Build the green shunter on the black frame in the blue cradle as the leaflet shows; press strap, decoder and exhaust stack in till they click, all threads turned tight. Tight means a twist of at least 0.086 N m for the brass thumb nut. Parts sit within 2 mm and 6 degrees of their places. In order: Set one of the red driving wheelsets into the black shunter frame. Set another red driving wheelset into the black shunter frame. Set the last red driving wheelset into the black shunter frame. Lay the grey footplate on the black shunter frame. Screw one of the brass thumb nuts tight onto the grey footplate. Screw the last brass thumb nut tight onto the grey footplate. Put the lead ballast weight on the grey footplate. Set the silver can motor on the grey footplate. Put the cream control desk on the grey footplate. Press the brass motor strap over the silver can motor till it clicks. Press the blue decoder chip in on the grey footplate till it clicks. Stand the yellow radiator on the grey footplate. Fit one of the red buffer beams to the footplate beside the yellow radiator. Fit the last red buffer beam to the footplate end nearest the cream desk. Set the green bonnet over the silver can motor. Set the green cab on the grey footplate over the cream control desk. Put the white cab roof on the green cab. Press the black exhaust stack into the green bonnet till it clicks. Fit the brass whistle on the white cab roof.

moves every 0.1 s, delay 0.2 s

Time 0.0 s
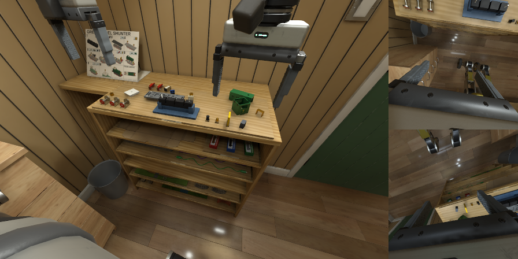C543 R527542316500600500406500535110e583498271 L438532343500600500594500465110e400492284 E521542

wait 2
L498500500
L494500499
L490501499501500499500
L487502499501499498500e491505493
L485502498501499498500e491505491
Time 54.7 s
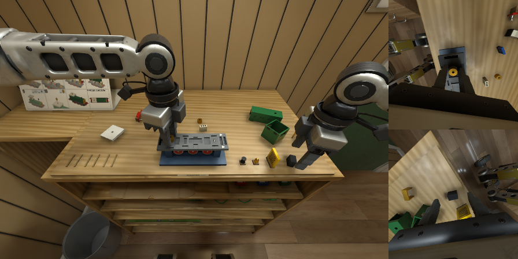C545 R574588309500600500467500406067e627530260 L485579315500600500535500594026e415521297 E500545

L500500500500542500500
L500500500500551500500
L500500500500554500500e499502500
L500500500500555500500
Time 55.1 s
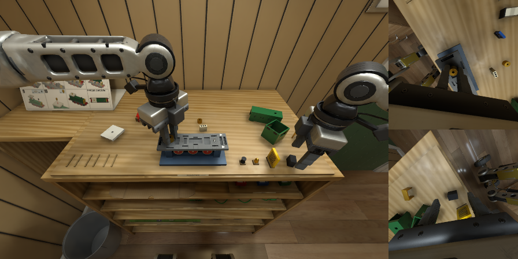C545 R574588309500600500467500406067e627530260 L485579315500600500575500566018e415523297 E500545

L500500500500555500500
L500500500500555499500
L500500500500555500500e499502500
L500500500500554500500
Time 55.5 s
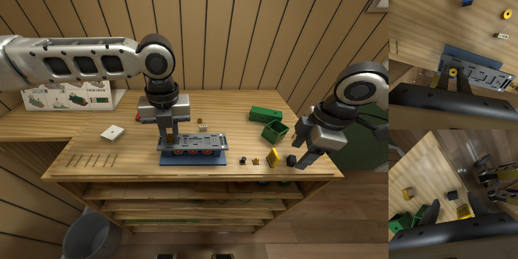C545 R574588309500600500467500406067e627530260 L485579315500600500599500489018e415525297 E500545

L500500500500554500500
L500500500500555500500
L500500500500555500500e500501500
L500500500500555500500
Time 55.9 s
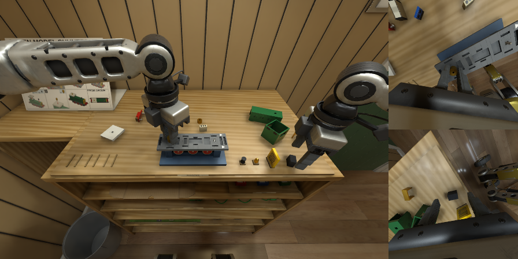C545 R574588309500600500467500406067e627530260 L485579315500600500560500420018e415526297 E500545

L499500500500555500500
L499500500500555500500
L500500500500555500500e499502500
L500500500500555500500
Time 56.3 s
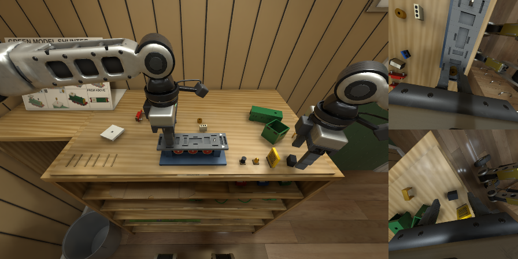C545 R574587309500600500467500406067e627529260 L485579315500600500481500402018e415527298 E500545

L500500500500554500500
L500500500500554500500e500500500
L500500500500555500500
L500500500500555500500
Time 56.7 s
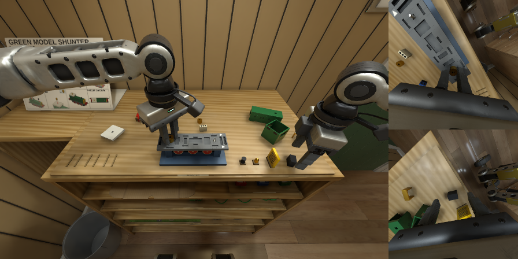C545 R574588309500600500467500406067e627530260 L485579315500600500415500447018e415528298 E500545

L500500500500555500500
L500500500500555500500
L500500500500555500500e500501500
L500500500500553500500
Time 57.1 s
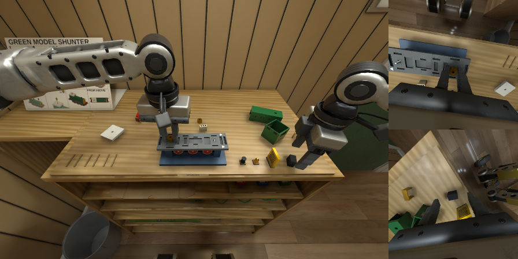C545 R574588309500600500467500406067e627529260 L485579315500600500404500527018e415530298 E500545

L500500500500547500500
L500500500500537500500
L500500500500521500500
hold
